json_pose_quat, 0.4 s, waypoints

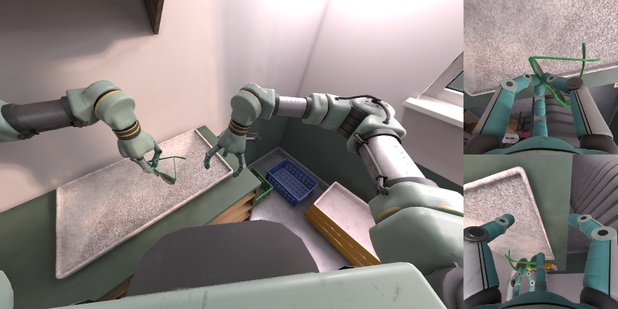R 441 -11 158, -10 33 -94, -96 20 17, 96, tips 0 -56 147, 48 28 147, -49 28 147. L 445 234 171, 0 0 -100, 72 -69 0, 2, tips 0 10 146, 5 -6 145, -6 -6 144. Base. Camera 105 -7 597, 65 -7 -76, -10 -99 0
{"right": {"position": [0.441, -0.011, 0.158], "rotation": [0.065, -0.610, 0.773, 0.162], "gripper": 0.096, "thumb": [0.000, -0.056, 0.147], "index": [0.048, 0.028, 0.147], "middle": [-0.049, 0.028, 0.147]}, "left": {"position": [0.445, 0.234, 0.171], "rotation": [0.002, -0.919, -0.394, 0.000], "gripper": 0.002, "thumb": [0.000, 0.010, 0.146], "index": [0.005, -0.006, 0.145], "middle": [-0.006, -0.006, 0.144]}, "base": [0.000, 0.000, 0.000]}

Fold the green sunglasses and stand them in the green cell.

{"right": {"position": [0.441, -0.004, 0.157]}, "left": {"position": [0.389, 0.197, 0.171], "rotation": [0.003, -0.812, -0.584, -0.001], "gripper": 0.000, "thumb": [0.000, -0.004, 0.138], "index": [-0.008, 0.005, 0.134], "middle": [0.008, 0.005, 0.134]}}
